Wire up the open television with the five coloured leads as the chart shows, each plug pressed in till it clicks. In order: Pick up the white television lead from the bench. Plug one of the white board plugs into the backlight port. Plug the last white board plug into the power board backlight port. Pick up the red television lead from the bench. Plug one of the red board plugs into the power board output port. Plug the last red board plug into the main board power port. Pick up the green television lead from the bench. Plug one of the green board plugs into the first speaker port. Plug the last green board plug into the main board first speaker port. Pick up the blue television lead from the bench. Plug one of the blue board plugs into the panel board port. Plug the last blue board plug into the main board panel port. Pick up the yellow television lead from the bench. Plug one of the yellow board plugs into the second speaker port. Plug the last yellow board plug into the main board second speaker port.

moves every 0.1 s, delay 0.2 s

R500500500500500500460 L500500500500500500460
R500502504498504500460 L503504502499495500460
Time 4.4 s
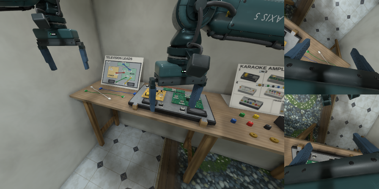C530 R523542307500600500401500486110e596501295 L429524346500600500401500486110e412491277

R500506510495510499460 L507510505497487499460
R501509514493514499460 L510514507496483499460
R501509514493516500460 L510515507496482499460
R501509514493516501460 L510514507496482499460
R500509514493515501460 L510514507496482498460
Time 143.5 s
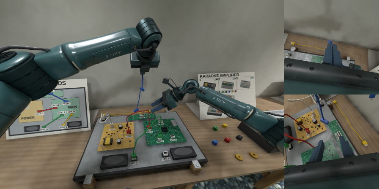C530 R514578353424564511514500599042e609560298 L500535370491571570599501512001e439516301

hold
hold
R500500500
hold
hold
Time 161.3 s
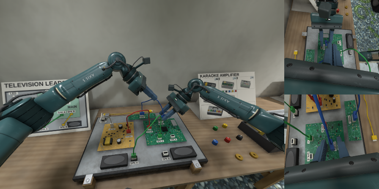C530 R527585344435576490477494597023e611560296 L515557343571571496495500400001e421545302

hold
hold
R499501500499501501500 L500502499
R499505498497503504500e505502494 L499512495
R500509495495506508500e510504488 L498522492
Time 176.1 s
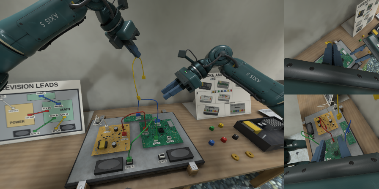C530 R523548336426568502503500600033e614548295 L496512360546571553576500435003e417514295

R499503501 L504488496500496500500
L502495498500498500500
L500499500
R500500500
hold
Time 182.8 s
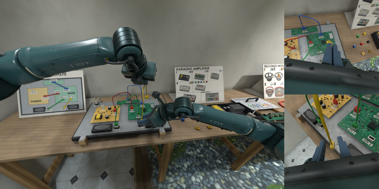C530 R499585338429562533545504589033e608564297 L503541353521570568596500471002e420516297

hold
hold
hold
hold
hold
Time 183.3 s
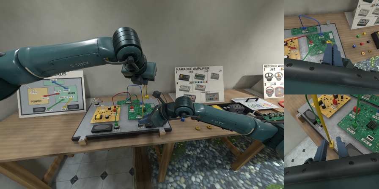C530 R500585338429562533545504589021e608564297 L503541353521570568596500471002e420516297

hold
hold
R500501500500499500500 L499502500
R500502499500494500500 L497513501
R499504499501488500500 L495523502
R498505500501485500500 L496517502
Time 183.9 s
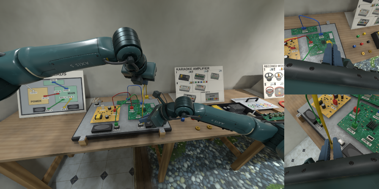C530 R500585338429562533545504589009e608564297 L503541353521570568596500471002e420516297

R498505500501485500500
R499504500501485500500 L500500499
R499504500501485499500
R498505500501485499500 L500500500
R498505499501485500500
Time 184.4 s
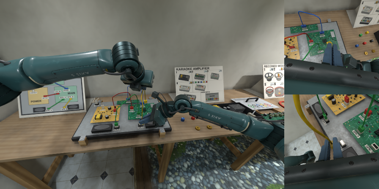C530 R499587338423562514520502598009e608564298 L502548354521570568596500471002e418519297

R498505499501485500500
R498504499501486500500
R499502499501491500500
R500501500
hold
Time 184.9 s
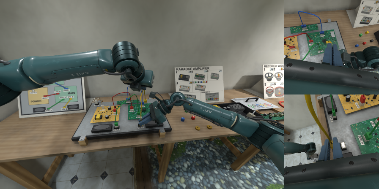C530 R498590338422562493491501600009e602567301 L502548354521570568596500471002e418519297

hold
hold
hold
R499502514 L498502510
R498504526 L497504518
R498505519 L497505517
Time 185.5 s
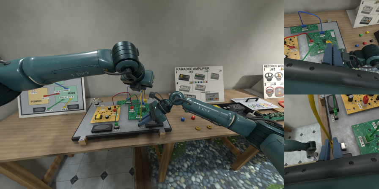C530 R498590338422562491488500599009e602567301 L502548354521570568596500471002e418519297

R499504506 L498504511
R500504500 L500503505
R499504500 L500504502
R499504500 L500505501
R499504499 L500504500
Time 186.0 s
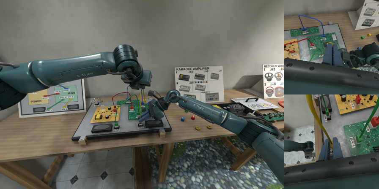C530 R497592345422562491488500599009e598568304 L500550361521571568596500471002e419522298

R499505499 L500504500
R499506499 L500504500
R499508499 L500503500
R499509499
R501509499
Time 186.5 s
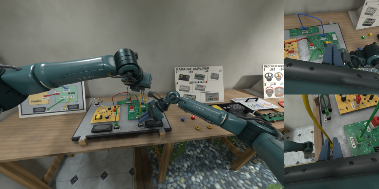C530 R497593345422562491489499599009e598569304 L500552361521570568596500471002e419523299

R502509499 L499501501
R503509499
R504509499
R502509499
R500510499
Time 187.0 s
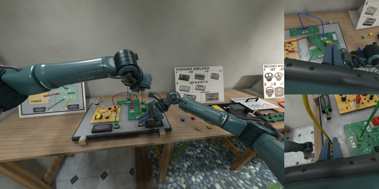C530 R497593345421561492489499599009e598569303 L500553361521570568596500471002e419523299

R499512499
R497511499
R497511498
R497512498
R499513499
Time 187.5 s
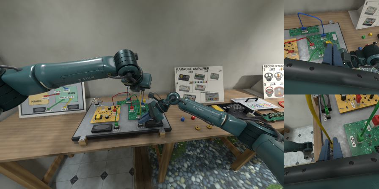C530 R497594345421561492489499599009e597570304 L500553361521570568596500471002e419523299

R501514499
R500515499
R499516499
R498516499
hold
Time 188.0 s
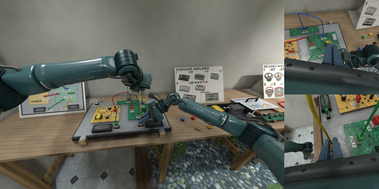C530 R497594345421561492489499599009e598570303 L500553361521570568596500471002e419523299

hold
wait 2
L499501503
hold
L499502503
hold
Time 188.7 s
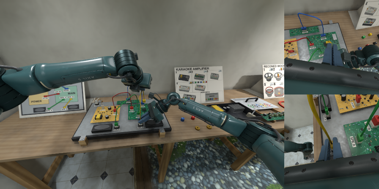C530 R497594346421561492489499599009e598570304 L500553361521570568596500471002e419523299

hold
R500510499
R501504500
R502502500
R503500500
R504499500
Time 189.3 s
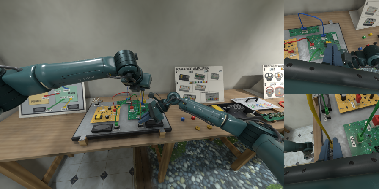C530 R497594345421561491489500599009e598569303 L500553361521570568596500471002e419523299

hold
hold
R502500500
R500502500500500499512
hold
hold
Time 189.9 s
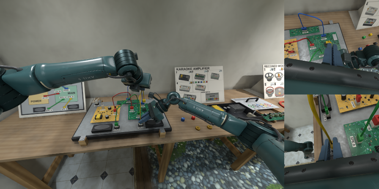C530 R497594345422562491488500599009e598569303 L500553361521570568596500471002e419523299

hold
hold
R504498500
R508495501499500500500
R515491503 L501500499500501500500
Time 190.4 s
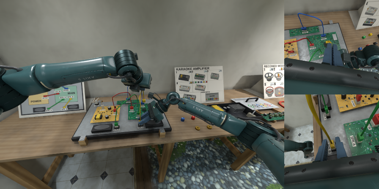C530 R497595345422562491488500599021e598569303 L500553361521570568596500471002e419523299

R521488504500501500512 L501501497500502500500
R525485506500504500500 L501503494500506500500
R526484508500505499500e517486492 L502505491500509500500
R525485510500507499500 L502506488500512500500
R524488512500508499500 L503506486500515500500e485505495
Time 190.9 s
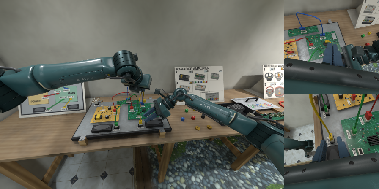C530 R506589347422562493491500600033e603566300 L500553360524570567594500466002e417524298

R522493512500509499500 L504507485500516499500
R521496512500509499500 L503508485500516499500
R518498510500508499500 L503507486500514500500
R515500508500506499500 L502505489500511500500
R511501506500504500500 L502504492500508500500
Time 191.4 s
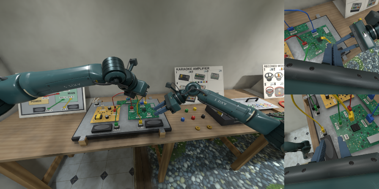C530 R519583353423564505507500600033e611561296 L502557352541570558581500442002e409528296

R506501504500503500500 L501503496499505500500
R503500502
R501500500 L500500500500501500500
L500500500
hold
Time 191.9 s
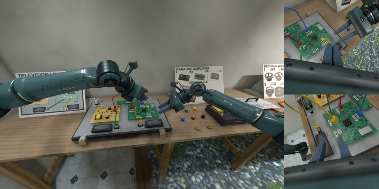C530 R524583356424564511514500599033e613560293 L503559349549571551573500432002e407530295

hold
hold
L500500499
L500500498
hold
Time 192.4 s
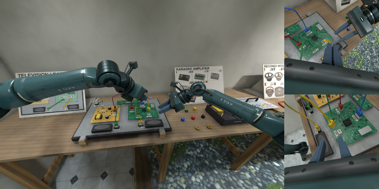C530 R524583356424564511514500599033e613560293 L503559349549571551572500431002e406531295

hold
hold
hold
hold
hold
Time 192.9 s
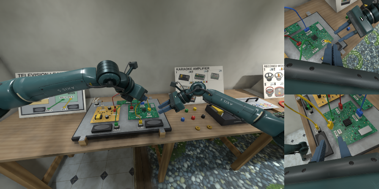C530 R524583356424564511514500599033e613560293 L503559348549571551573500431002e406530295

hold
hold
R491501502503506499500
R481501505507512498500
R477500505509514498500
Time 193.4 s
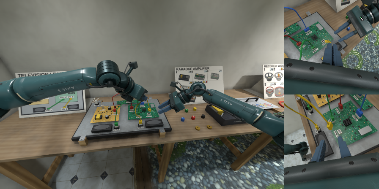C530 R524583356424564511514500599033e613560293 L503559348549571551573500431002e406530295

R477500505509514499500
R478501504509514499500
R479500504508513499500
R487499503505508500500
hold
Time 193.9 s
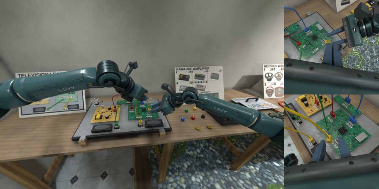C530 R514584358431563536536487592033e611560296 L503559348549571551573500431002e406530295

hold
hold
R501500499 L500500500
R502500499500500500467
R502500499
